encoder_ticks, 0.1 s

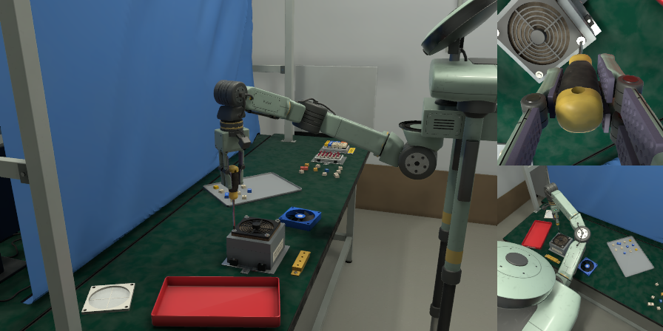R joints 3 108 -77 69 -78 108 -70, 719 321 265, 0 -1 -100, 65 76 0, 30. Torso joints 605. Base. Camera 257 1463 712, 32 -89 -31, -94 -33 -2
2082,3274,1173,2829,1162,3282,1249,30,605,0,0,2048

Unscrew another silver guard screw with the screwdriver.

2084,3267,1180,2830,1158,3281,903,21,605,0,0,2048
